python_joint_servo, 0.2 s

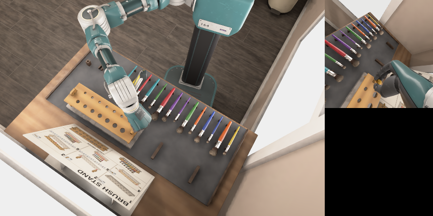R joints 82 47 -76 93 92 -81 -32, 554 -162 156, -2 -32 -95, 25 92 -32, 7, tips 15 36 124, 23 58 126, 6 58 125, -10 40 66, -21 39 60. Torso joints 657. Base. Camera 849 -14 1083, -37 -7 -92, -31 95 6
arm.servo_j([1.434, 0.828, -1.320, 1.621, 1.600, -1.417, -0.560])
arm.gripper.move(0.007)
arm.move_thumb(0.015, 0.036, 0.124)
arm.move_index(0.023, 0.058, 0.126)
arm.move_middle(0.006, 0.058, 0.125)
arm.move_ring(-0.010, 0.040, 0.066)
arm.move_little(-0.021, 0.039, 0.060)
torso.move(0.657)
base.move(0.000, 0.000, 0.000)

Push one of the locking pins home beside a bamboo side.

arm.servo_j([1.447, 0.893, -1.336, 1.649, 1.599, -1.440, -0.595])
arm.move_thumb(0.015, 0.035, 0.124)
torso.move(0.655)
